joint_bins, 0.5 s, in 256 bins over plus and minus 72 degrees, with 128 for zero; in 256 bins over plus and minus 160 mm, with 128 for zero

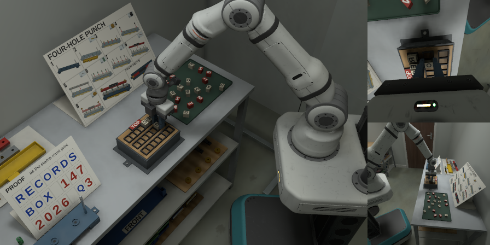R joints 11 39 107 1 34 -65, 571 -96 842, 1 1 -100, -80 60 0, 21. Torso joints 490. Base. Camera 440 863 1948, 3 -66 -75, -100 -5 1

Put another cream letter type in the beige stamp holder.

128 127 128 128 129 128 83 128 128 128 128
